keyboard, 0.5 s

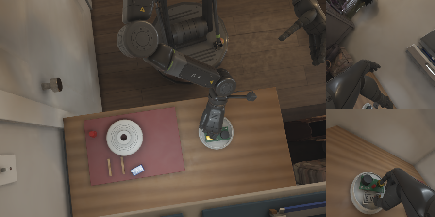R 192 973 53, 5 99 -16, -22 -14 -96, 25, tips 15 19 124, 15 75 124, 7 43 74, -10 40 66, -21 39 60. L 375 663 250, -52 4 -85, -85 -4 52, 96, tips 15 12 123, 21 -106 124, 4 -106 125, -13 -107 122, -28 -104 102. Base. Camera 1826, 0 99 13, 100 0 0

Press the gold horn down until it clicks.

R> d2 r21 s6 x1 index 0 -2 1 L> f1 s3
